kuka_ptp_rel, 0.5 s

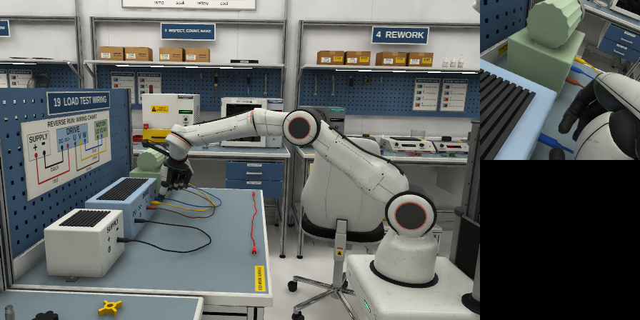R joints 22 50 55 -53 61 75, 808 -397 64, 29 0 -96, 0 -100 0, 11, tips 24 43 155, 25 89 157, 9 61 105, -14 57 94, -31 55 85. Torso joints 444. Base. Camera 492 923 467, 2 -98 -19, -100 -2 2

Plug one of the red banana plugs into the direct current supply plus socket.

PTP_REL {A1 2.68, A2 -20.62, A3 30.16, A4 6.71, A5 -19.51, A6 -1.92}
GRIP(8.2)
SET_thumb({thumb_x 1.1, thumb_y 2.7, thumb_z -0.8})
